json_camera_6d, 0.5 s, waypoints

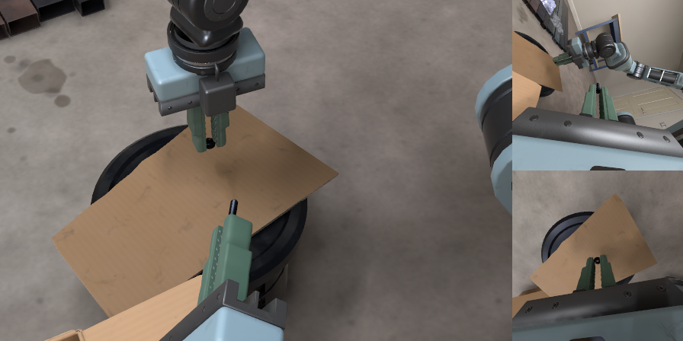R -51 -37 927, -1 64 76, 93 -28 25, 11. L -19 52 642, 10 -76 65, 50 -52 -69, 8. Camera 889, 1 -65 -76
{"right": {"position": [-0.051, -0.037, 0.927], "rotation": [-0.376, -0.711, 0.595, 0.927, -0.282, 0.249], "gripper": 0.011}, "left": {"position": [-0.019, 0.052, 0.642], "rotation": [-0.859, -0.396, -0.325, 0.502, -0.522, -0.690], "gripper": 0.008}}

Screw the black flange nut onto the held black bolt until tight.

{"right": {"position": [-0.039, -0.056, 0.831], "rotation": [-0.445, -0.382, 0.810, 0.894, -0.138, 0.426], "gripper": 0.000}, "left": {"position": [-0.019, 0.051, 0.642], "rotation": [-0.859, -0.395, -0.325, 0.501, -0.524, -0.688], "gripper": 0.000}}
